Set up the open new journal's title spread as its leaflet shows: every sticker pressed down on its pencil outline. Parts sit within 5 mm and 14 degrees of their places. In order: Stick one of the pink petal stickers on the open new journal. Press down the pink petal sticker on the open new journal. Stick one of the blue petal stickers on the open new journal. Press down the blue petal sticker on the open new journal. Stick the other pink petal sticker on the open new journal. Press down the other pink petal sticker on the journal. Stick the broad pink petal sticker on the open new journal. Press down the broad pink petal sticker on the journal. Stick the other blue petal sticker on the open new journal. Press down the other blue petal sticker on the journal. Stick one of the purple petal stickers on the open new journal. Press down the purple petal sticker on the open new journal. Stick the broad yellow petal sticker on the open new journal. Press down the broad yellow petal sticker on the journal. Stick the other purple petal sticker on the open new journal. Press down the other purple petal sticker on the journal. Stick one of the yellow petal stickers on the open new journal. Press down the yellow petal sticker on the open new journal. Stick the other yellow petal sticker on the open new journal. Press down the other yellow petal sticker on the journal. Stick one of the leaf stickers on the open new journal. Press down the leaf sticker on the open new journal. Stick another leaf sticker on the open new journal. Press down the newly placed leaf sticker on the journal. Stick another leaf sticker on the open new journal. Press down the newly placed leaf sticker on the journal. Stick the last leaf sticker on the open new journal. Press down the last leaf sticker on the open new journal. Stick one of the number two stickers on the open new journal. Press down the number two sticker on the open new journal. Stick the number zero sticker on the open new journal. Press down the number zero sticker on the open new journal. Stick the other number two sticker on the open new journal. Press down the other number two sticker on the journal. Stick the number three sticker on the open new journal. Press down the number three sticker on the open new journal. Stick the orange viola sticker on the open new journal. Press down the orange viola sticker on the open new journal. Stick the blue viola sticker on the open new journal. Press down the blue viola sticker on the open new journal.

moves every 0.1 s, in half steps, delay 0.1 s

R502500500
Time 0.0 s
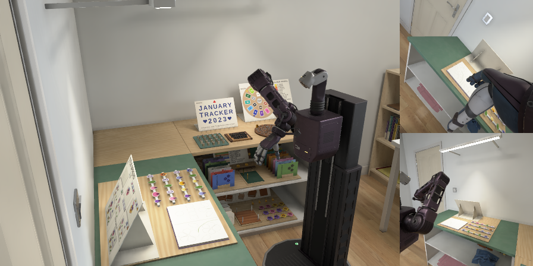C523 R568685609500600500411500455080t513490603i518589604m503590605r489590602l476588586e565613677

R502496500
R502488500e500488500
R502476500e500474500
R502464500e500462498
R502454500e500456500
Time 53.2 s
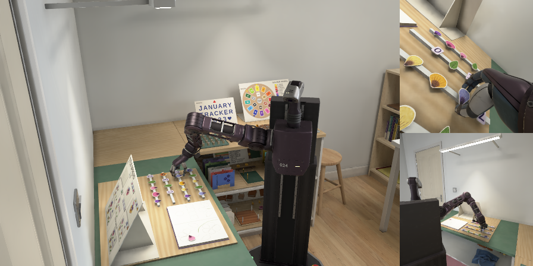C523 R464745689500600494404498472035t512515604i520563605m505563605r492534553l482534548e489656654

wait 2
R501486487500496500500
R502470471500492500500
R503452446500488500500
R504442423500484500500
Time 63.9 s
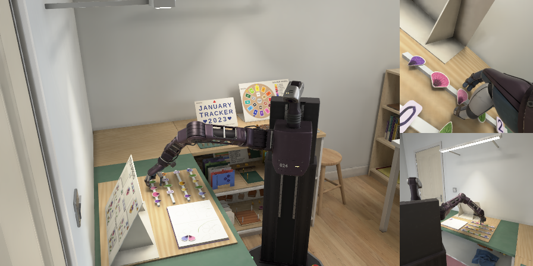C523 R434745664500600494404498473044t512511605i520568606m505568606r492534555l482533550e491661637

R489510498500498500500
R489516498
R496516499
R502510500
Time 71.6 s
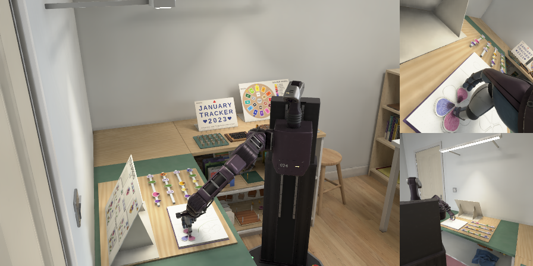C523 R479745571497600492467507594044t513510604i520567605m505568605r492534554l482534548e539666584

R508502488i500501500r500500501l500500501e503508497
R503510495e503518495
R502514500e503516497
Rl500499501e500510498
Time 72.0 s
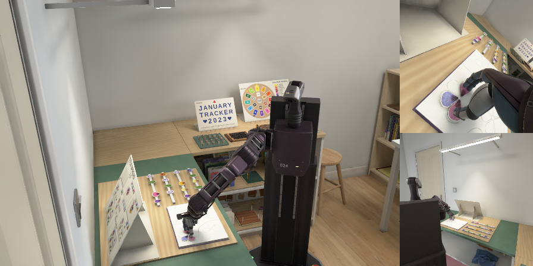C523 R480746569498599489467510594045t513510604i520568605m505568604r492534555l482534549e540667583

R502502500m500501501
R502492500
R502480500
R502470502498500500500
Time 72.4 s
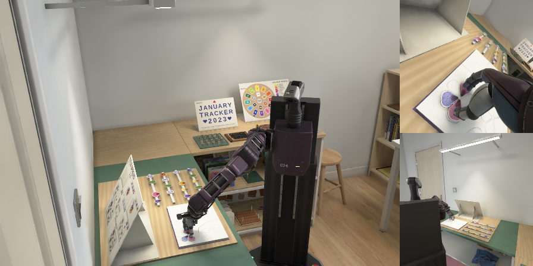C523 R480745568498599489467510594045t512510604i520568605m505568605r492534555l482533550e540668583

R502470502
R503480503
R502490502
hold
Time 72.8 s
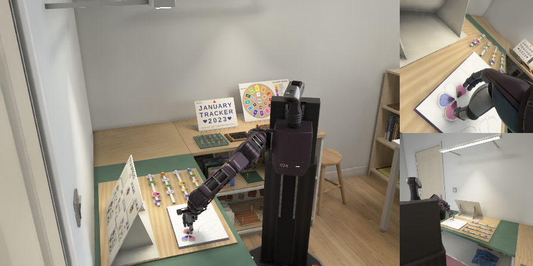C523 R480741569498599488467510594045t512510604i520568605m505569605r492534555l482533550e541664583

hold
hold
R500490518500498500500i500501500
R496484538500496500500
R491482563500494502500
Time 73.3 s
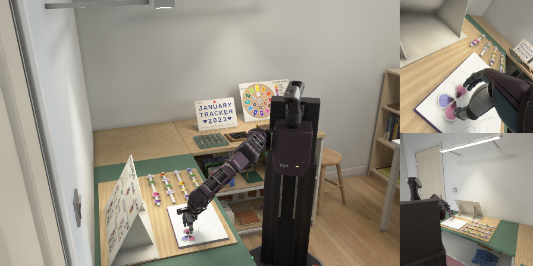C523 R480740569498599489467510594045t512510604i520568605m505569605r492534555l482533550e541663584

R488484586502490502500
R484488608502488502500
R481492621502488502500
R480496627504488501500
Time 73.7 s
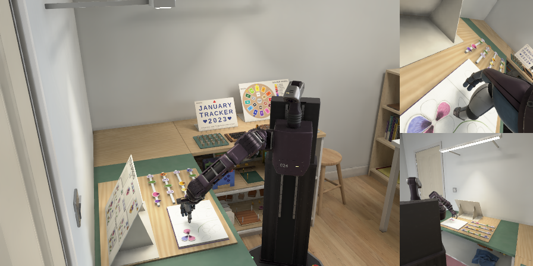C523 R477738586499599489461510591046t512510604i520569605m505569605r492534555l482533550e542654586

R481498629504488501500
R481500629505488503500
R481500629503488503500
R480502625502488502500
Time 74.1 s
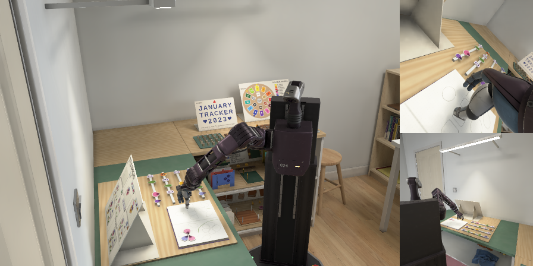C523 R474737608499600491454508588046t512510604i520569605m505569605r492534555l482533550e536646592

R481506621504488501500
R486512603505490503500
R489514582503492503500
R492512557500494502500
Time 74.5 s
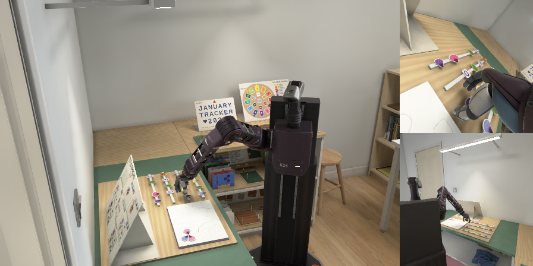C523 R469739636499600493445505584046t512510604i520569605m505569605r492534555l482533550e523643601

R496510538
R500506518502498502500
hold
hold
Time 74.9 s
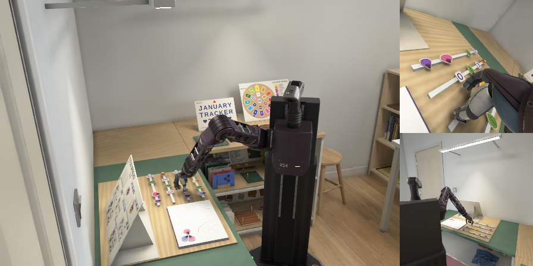C523 R468741644498600493443505582046t512510604i520569605m505569605r492534555l482533550e517644605

hold
hold
B502499504
B506498516
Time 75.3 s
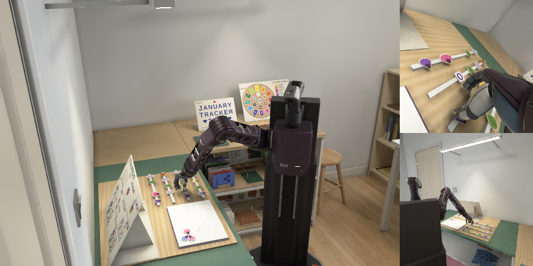C523 R468741644498600494442504582046t512510604i520569605m505569605r492534555l482533550e517644605

B512496533
B518494549
B522493560
B524493566
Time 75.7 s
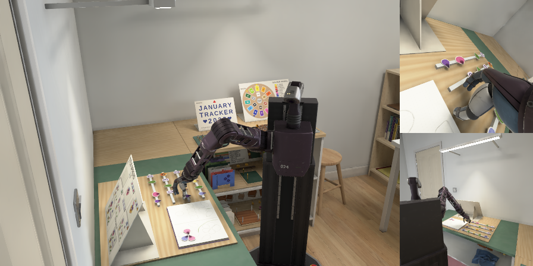C523 R468741629498600493435504576046t512510604i520569605m505569605r492534555l482533550e520644593

B524493566
B522493562
B519494553
B514496538
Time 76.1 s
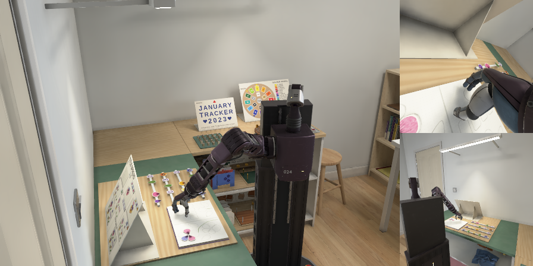C523 R472741592500600493422504562046t512510604i520569605m505569605r492534555l482533550e530644568

B508497521
R501498506
hold
hold
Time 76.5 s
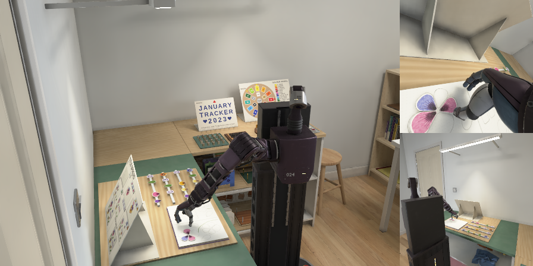C523 R475741579500600494417504556046t512510604i520569605m505569605r492534555l482533550e535644559

hold
hold
R498492517500496500500
R490484537500490500500
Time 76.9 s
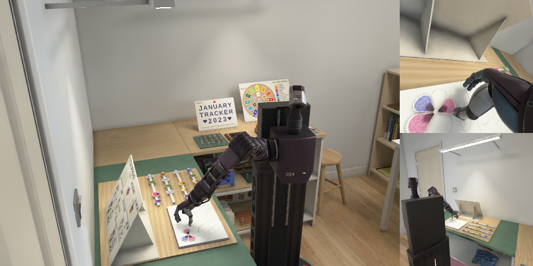C523 R475741580500600493418504556046t512510604i520569605m505569605r492534555l482533550e535644560

R481480563500484502500
R472482586500478502500
R464488606500472502500
R456496618501468504500
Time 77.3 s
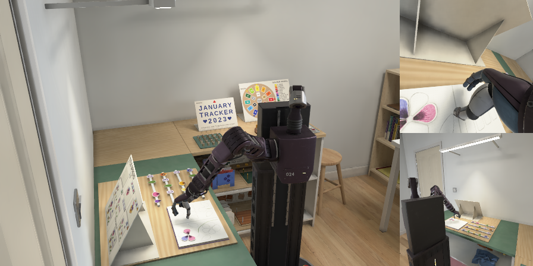C523 R471738591500600494412503548046t512510604i520569605m505569605r492534555l482533550e527640566

R451500623501470504500e397502592
R447502622503474503500e403508601
R442506621503478503500
R436508618501484504500
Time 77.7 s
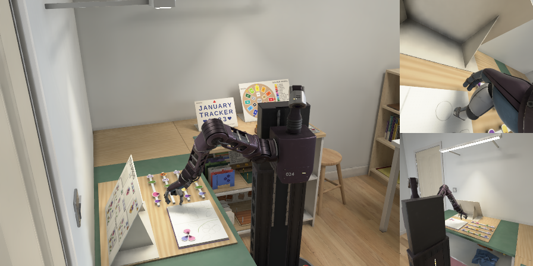C523 R461738615500600494404502528046t512510604i520569605m505569605r492534555l482533550e507639585

R430510611501496504500e438546571
R428512602503506503500e448562544
R432516582503514503500e458566525
R444518561501516504500
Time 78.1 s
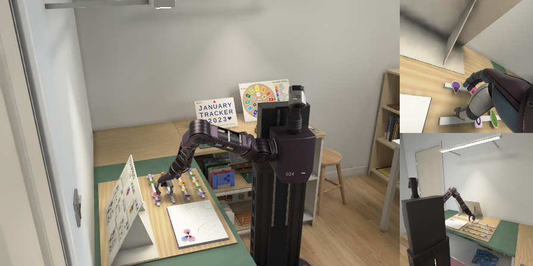C523 R448741638499600495403500523046t512510604i520569605m505569605r492534555l482533550e494647600

R459516538501516504500
R476512522501512504500
R488506509
R495504503500504502500
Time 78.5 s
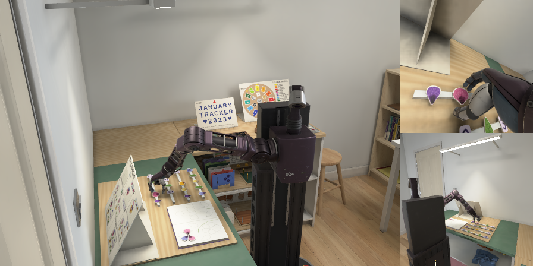C523 R439744648497600495405499532046t512510604i520569605m505569605r492534555l482533550e489655604

R498500500
hold
hold
hold
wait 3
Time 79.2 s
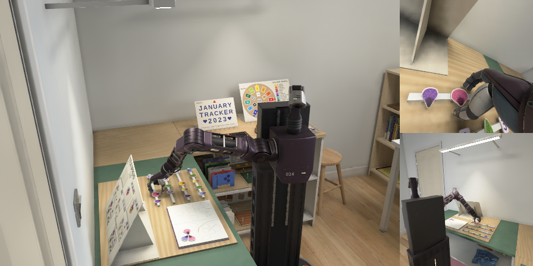C523 R438745649497600495406498533046t512510604i520569605m505569605r492534555l482533550e489656605

R501498496
hold
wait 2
R498504502
R495510505
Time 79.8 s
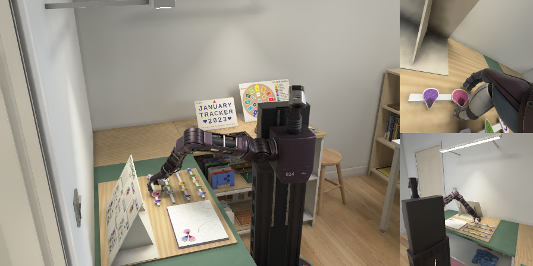C523 R438745648497600495406498533046t512510604i520569605m505569605r492534555l482533550e489656605

R495516505
R498518502
hold
R502504500
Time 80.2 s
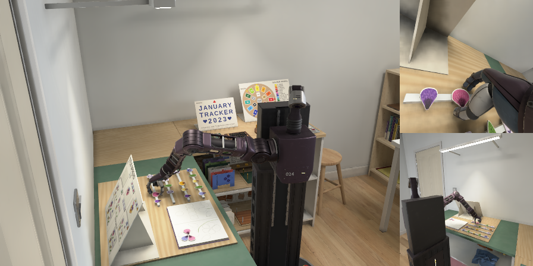C523 R436748649497600495406499533046t512510604i520569605m505569605r492534555l482533550e488659606

hold
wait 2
R502498500502500500500t500505500i500495500m500495500
hold
Rt500505500i500495500m500495500
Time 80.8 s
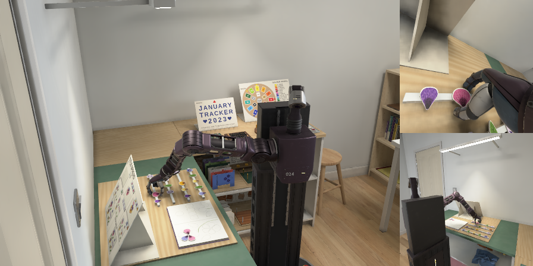C523 R436749649497600496406498533044t513511604i520568605m505568605r492534555l482533550e487659606

Rt500501500i500499500m500499500
Rt500502500m500499500r500500499l500500499
Ri500499500m500498500r500500498l500501498
Rt500503500
R504498499
R504494499i500499500
R502488500m500497499r500500499
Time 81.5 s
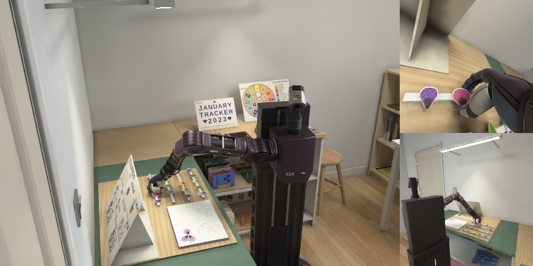C523 R436748649497600496406498533035t513515605i520563605m505564606r492534553l482533548e488659606

R502482500t500503500
R502480500i500499500
R502486498
hold
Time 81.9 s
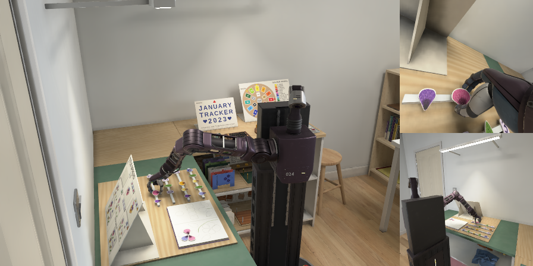C523 R436746650497600496406498533035t513515605i520563605m505563605r492534553l482534548e488657605

hold
hold
R504492491500490500500
R508484480500478500500
R511480465500462500500
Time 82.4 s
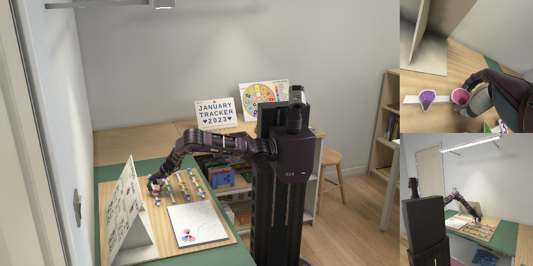C523 R436745649497600496405499531035t513515605i520563605m505563605r492534552l482534548e489657605

R514480452500448500500
R520482442500434500500
R525488435500426498500e504490499
R526492433500424498500e502492502
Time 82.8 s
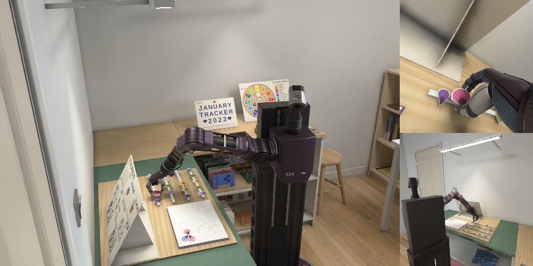C523 R439741640499600496400499497035t513515605i520563605m505563605r492534552l482534548e490654603

R528494431500422498500e502494502
R532496430500422498500e502496500
R536498431500422498500
R538498430500422498500
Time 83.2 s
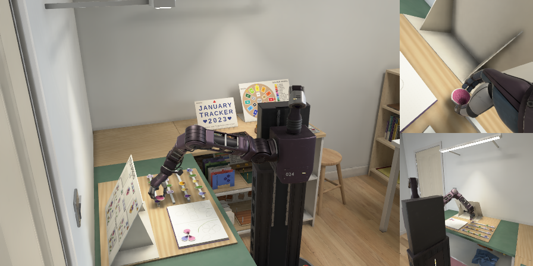C523 R444740626502600497416500446035t513515605i520563605m505563605r492534552l482534548e491652603

R540500432500422498500
R542500431502422498500
R545500433502422500500
R548498430502422500500
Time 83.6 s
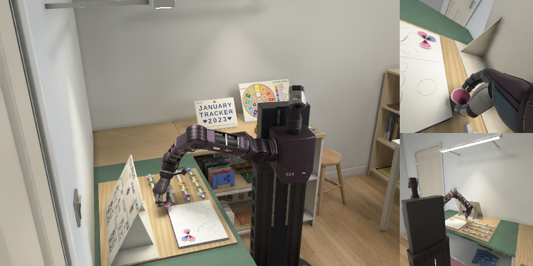C523 R452740613505600499456501410035t513515605i520563605m505563605r492534552l482534548e492652600

R549498432500424498500e509490486
R551500434502424498500e508482498
R551500434502422500500e509484496
R553500433500422500500
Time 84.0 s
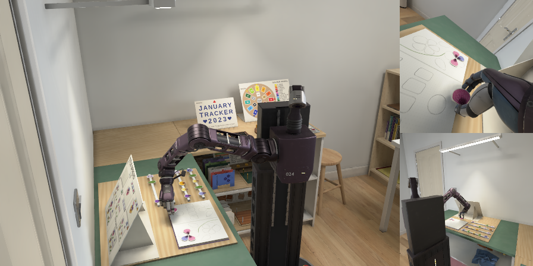C523 R461740599505600503509502400035t513515605i520563605m505563605r492534552l482534548e494649597

R555500433500422500500
R555502435502424500500e514494479
R556504437502424500500e514494479
R554506439500426500500e516500470
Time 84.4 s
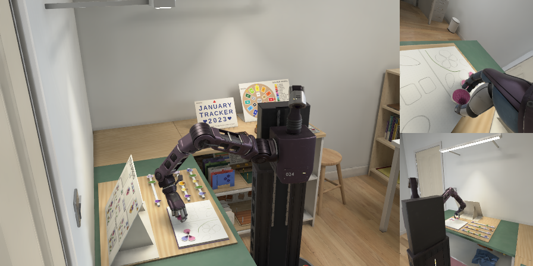C523 R472741586502600506560504420035t513515605i520563605m505563605r492534552l482534548e498646593

R555510441500430500500e519508457
R548514449500438500500e518514459
R539516461500450500500
R529516473500466500500
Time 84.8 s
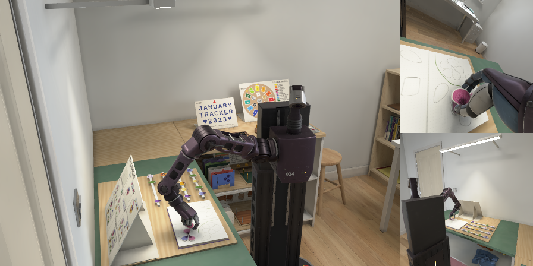C523 R482743574499600507591504458035t513515605i520563605m505563605r492534552l482534548e501647585

R519512484500478500500
R510512492500488500500
R505512497
R502510500
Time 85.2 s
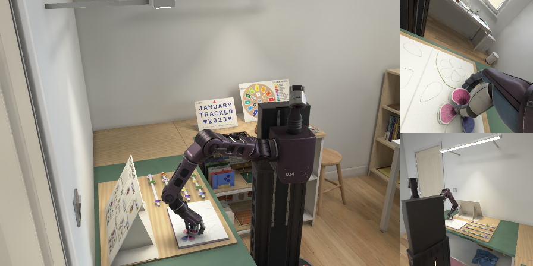C523 R486746570497600507597504476035t513515605i520563605m505563605r492534552l482534548e503649581

hold
R502502502
hold
hold
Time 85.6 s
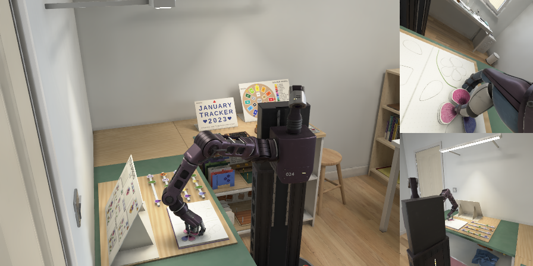C523 R486747570497600506597504476035t513515605i520563605m505563605r492534552l482534548e503651581

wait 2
Rt500502500m500499500
Rt500499500m500499500
Rt500498500i500502500m500502500
Rt500496500i500504500m500504500
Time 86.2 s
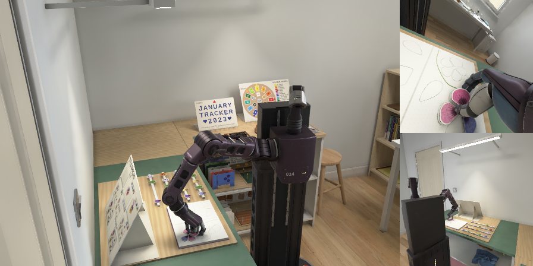C523 R486747570497600506597504476035t512515605i520563605m505564605r492534552l482534548e503650581

Rt500496500i500504500
hold
Rt500496500m500502500
Rm500502500
R500498500t500497500m500502500
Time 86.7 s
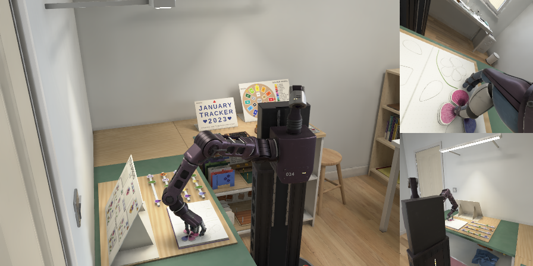C523 R486747570497600506597504476042t512512605i520567605m505567605r492534552l482534548e503651581

R500492500t500497500m500502500
R493488504501500504500m500501500
R476488511502500508500t500501500m500499500r500500502l500500501
R468494515502500510500
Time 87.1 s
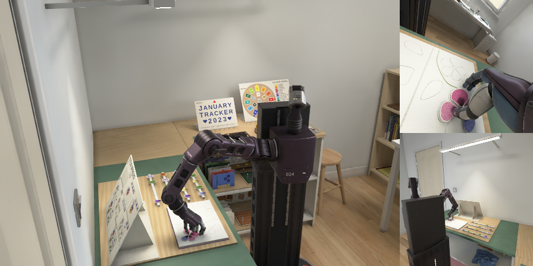C523 R485746570496600507597506476046t512509605i520567605m505569605r492534552l482534548e503650581

R472498512502500508500
R483504508r500500501l500499501
R495512503r500500501
R500514500
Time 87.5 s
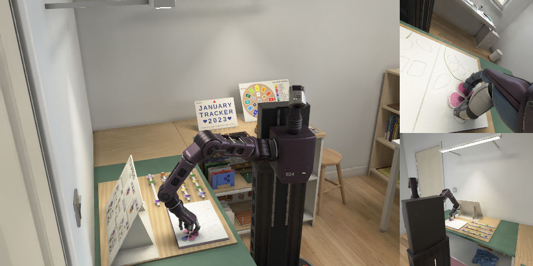C523 R479746572492599508597510476044t512511605i520567605m505567605r492534555l482533549e502650581

hold
R500502500i500501501
R500492500i500502501m500502502l501500500
R500480500
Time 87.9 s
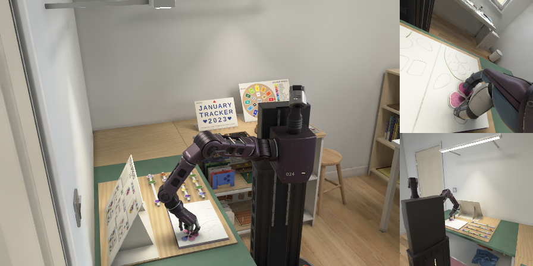C523 R479746572492599508597510476043t512511605i520567605m505567605r492534555l482533550e502651581

R502470502
R504472501
R504482501m500499500
R502490500m500499499
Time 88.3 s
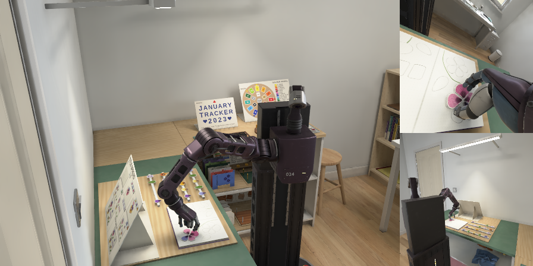C523 R479742572491599508597510476044t512511605i520568606m505568606r492534555l482533550e504648581

hold
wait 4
R501500504
hold
hold
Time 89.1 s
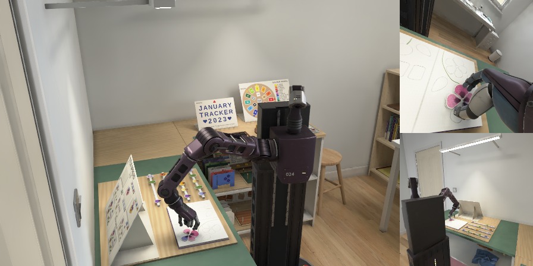C523 R479741572491599508597510476044t512511605i520568606m505567605r492534555l482533550e504647581

hold
B499501500
B494507500
B486519500
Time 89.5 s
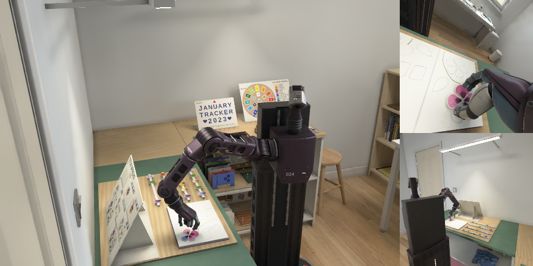C523 R479741572492599508597510476044t512511605i520568606m505567605r492534555l482533550e504647581

B476531499
B469540498
R508494507 B468542499
B471539499
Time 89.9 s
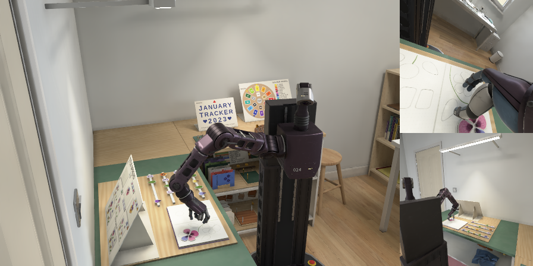C523 R490741583491599508596510476044t512511605i520568606m505567605r492534555l482533550e515647592

B477530499
B486517499
hold
hold
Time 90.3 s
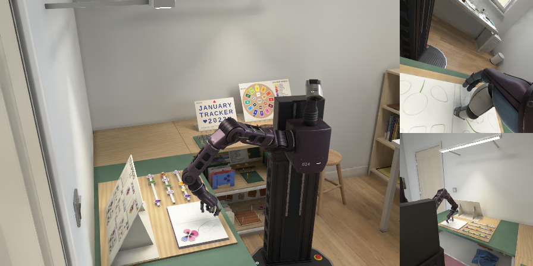C523 R502740596491599507596510475044t512511605i520568606m505567605r492534555l482533550e526648604

hold
hold
hold
hold
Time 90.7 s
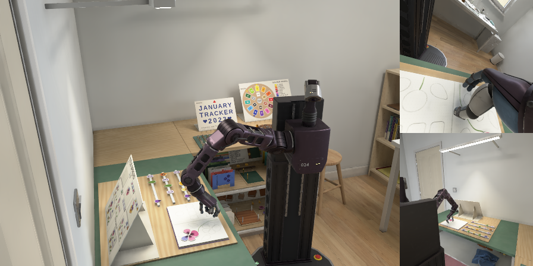C523 R502741595492599508596510475044t512511605i520568606m505567605r492534555l482533550e526647603

hold
R499494506500510500500
R499488516500522500500
R500484527500538498500
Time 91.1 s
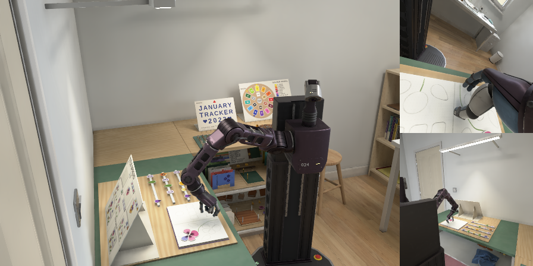C523 R501740595492599508595510471044t512511605i520568606m505567605r492534555l482533550e526647604

R497486535498550498500
R495488544498562498500
R495492552497570497500
R495494554497574497500
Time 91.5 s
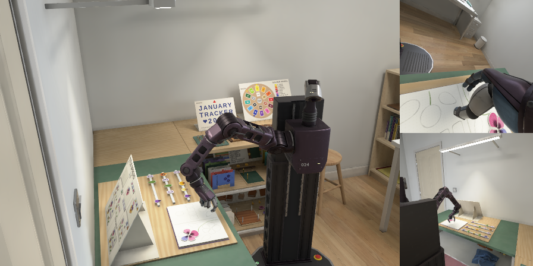C523 R501738603496600509578508438044t512511605i520568606m505567605r492534555l482533550e525643609

R495498554498574498500
R495500554498576498500
R497502554498574498500
R497504554498574498500e492502512
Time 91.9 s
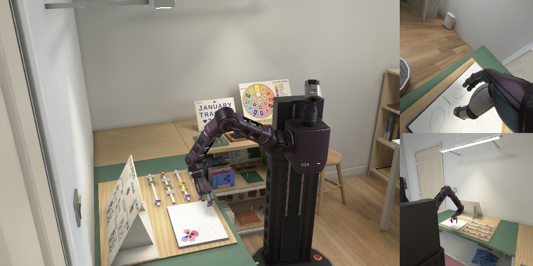C523 R500737614503600507536505407044t512511605i520568606m505567605r492534555l482533550e523639617

R495504552498574498500e494514491
R495504552498574500500e493514495
R495504552498574502500
R497504554498574502500
